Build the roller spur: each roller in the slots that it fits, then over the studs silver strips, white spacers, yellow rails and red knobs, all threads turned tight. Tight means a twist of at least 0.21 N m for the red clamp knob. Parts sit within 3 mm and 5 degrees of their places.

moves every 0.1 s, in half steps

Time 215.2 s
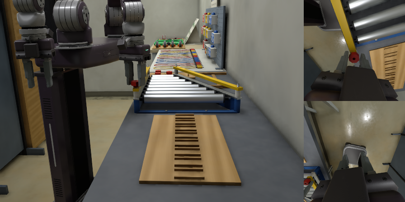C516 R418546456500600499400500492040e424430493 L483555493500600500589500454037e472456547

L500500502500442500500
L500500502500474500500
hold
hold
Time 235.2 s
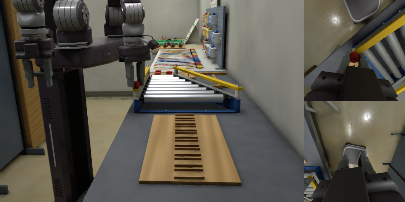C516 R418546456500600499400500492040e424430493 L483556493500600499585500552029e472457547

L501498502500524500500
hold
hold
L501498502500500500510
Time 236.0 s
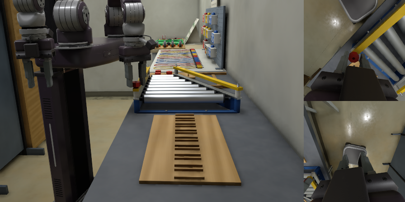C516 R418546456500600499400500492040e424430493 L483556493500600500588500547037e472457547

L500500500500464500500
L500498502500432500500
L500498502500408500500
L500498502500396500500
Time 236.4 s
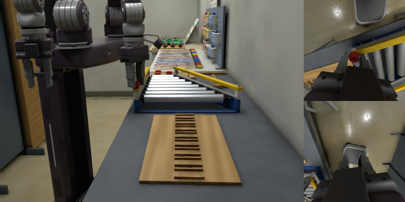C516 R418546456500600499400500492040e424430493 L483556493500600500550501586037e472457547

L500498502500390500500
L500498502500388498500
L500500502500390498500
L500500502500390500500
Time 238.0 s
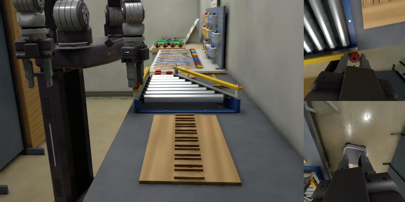C516 R418546456500600499400500492040e424430493 L483556493500600499465499406037e472457547

L500500502500390500500
L500500502500392500500
L500498502500406500500
L500498500498428500500
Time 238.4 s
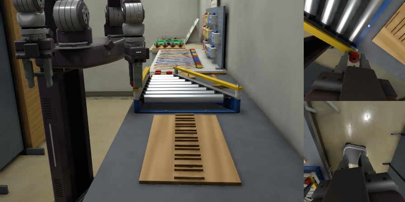C516 R418546456500600499400500492040e424430493 L483556493500600500538500407037e472457547

L500498502498460500500
hold
hold
L500500502500502500463
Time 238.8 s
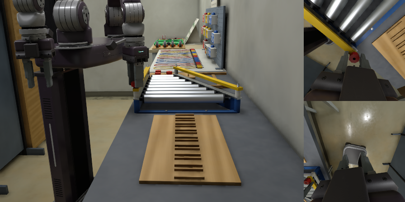C516 R418546456500600499400500492040e424430493 L483556493500600499548499412037e472457547

hold
L500498502500500500500
L500498502
hold
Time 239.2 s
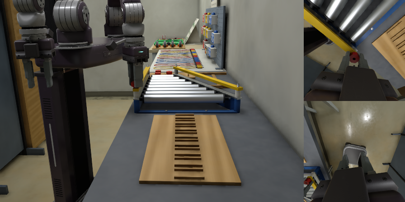C516 R418546456500600499400500492040e424430493 L483556493500600499548499412029e472457547

L500498502500520500500
L500498502500554500500
L500498502500582500500
L500498502500600500500
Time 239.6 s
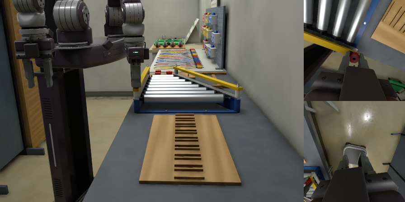C516 R418546456500600499400500492040e424430493 L483556493500600499505499400029e472457547

L500498502500610500500
L500498502500612500500
L500498502500612500500
L499498504500612500500
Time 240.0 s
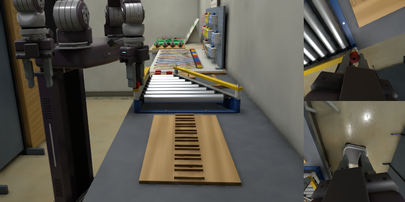C516 R418546456500600499400500492040e424430493 L483556492500600499437499423029e472457547

L499498504500612500500
L501498504500610500500
L501498504500600500500
L501498504500586500500
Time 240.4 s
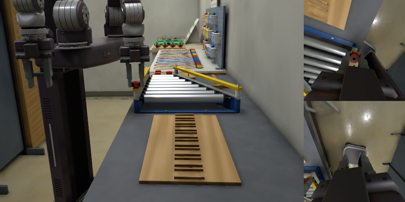C516 R418546455500600499400500492040e424430493 L483556492500600499400500499029e472457547

L501498504500572500500
L501498504500560500500
L501498504500554500500
L501498504500552500500
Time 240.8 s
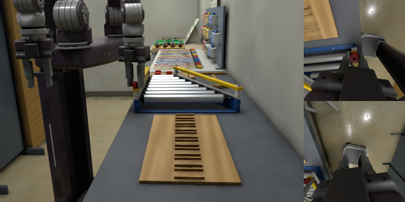C516 R418546456500600499400500492040e424430493 L483556492500600499408500539029e472457547

L501498504500550500500
L501498504500550500500
L501498504500550500500
L503498505500550500500
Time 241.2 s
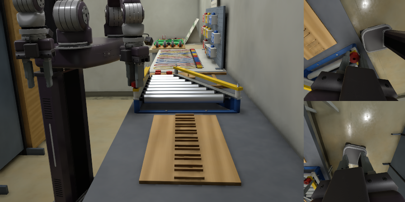C516 R418546456500600499400500492040e424430493 L483556492500600500429500570029e472457547

L503498503500550500500
L503498503500550500500
L503498503500552500500
L503498503500552500500
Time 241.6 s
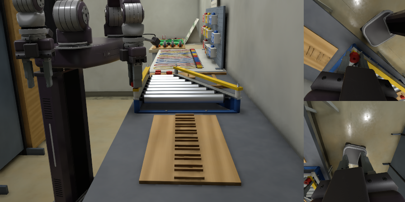C516 R418546456500600499400500492040e424430493 L483556492500600500464500593029e472457547

L503498503500552500500
L503498503500552500500
L503498503500544500500
L503498503500530500500
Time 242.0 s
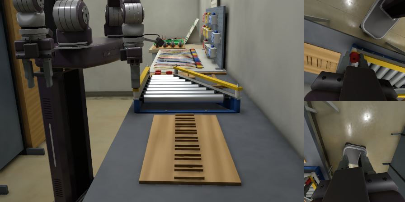C516 R418546456500600499400500492040e424430493 L483556493500600500493500600029e472457547

L501498502500488500500
hold
hold
hold
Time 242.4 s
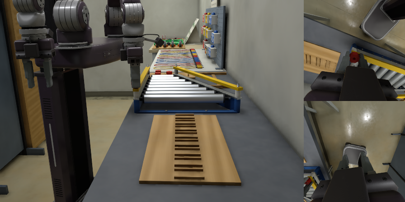C516 R418546456500600499400500492040e424430493 L483556493500600500489500599029e472457547

hold
L501498502500498500510
L501498502500498500509
hold
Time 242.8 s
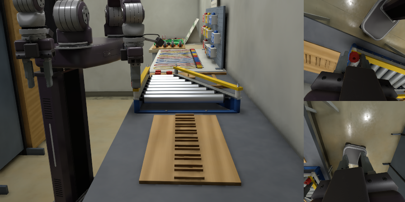C516 R418546456500600499400500492040e424430493 L483556493500600500488500599038e472457547

hold
L498492501
L500476502
L500460502
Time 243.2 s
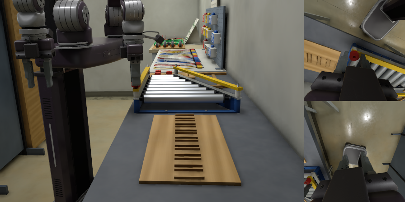C516 R418546456500600499400500492040e424430493 L483553493500600500488500599038e472456548

L500450502
L500456502498500500500
L500476502
hold
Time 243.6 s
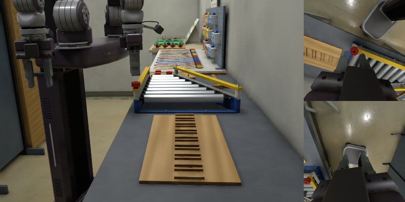C516 R418546456500600499400500492040e424430493 L483546493500600499488501599038e471451550

hold
hold
B501498501
B503492504
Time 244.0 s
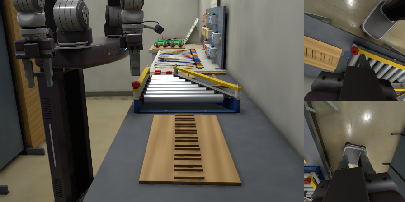C516 R418546455500600499400500491040e424430493 L483546492500600499488501599038e471451550

B507482508
B511471512
B515461517
B518454520
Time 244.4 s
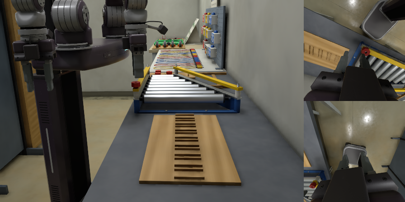C516 R423546440500600499401500487040e427430480 L487546480500600499484501599038e472452539

B520448523
B522443525
B524439527
B525438528
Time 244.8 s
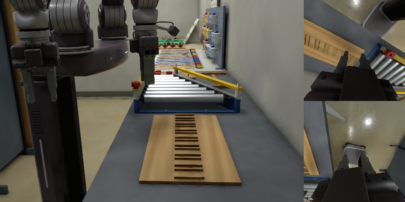C516 R433546417500600499402500481040e435430454 L494546461500600499477501597038e476452517

B524439527
B523441526
L500498506 B522445524
B520451522
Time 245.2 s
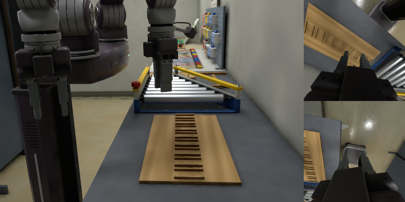C516 R449546387500600499404500472040e446430428 L506546437500600499469501595038e482451494

B516458519
B512467515
B509477510
B505487505
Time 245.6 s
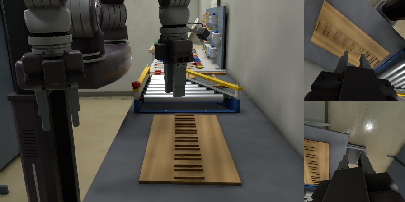C516 R456547375500600500405500469040e453430414 L512547426500600499465501594038e486451481

hold
hold
hold
hold
